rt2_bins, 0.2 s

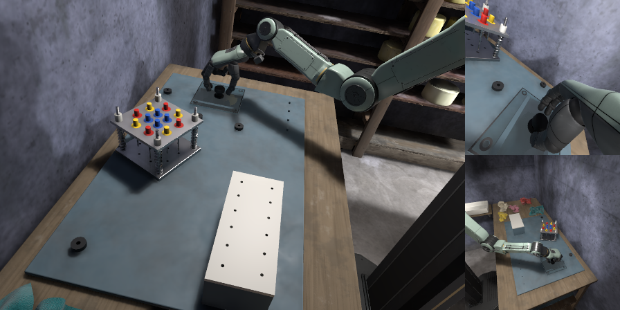R 699 -310 943, 7 0 -100, 100 -1 7, 50, tips 19 22 149, 31 91 150, 8 91 150, -13 48 80. Base. Camera 547 664 1493, 5 -75 -66, -98 -17 12

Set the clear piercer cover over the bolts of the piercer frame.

0 128 128 128 128 128 128 163 128 132 128 128 124 128 128 123 128 128 128 128 128 128 128
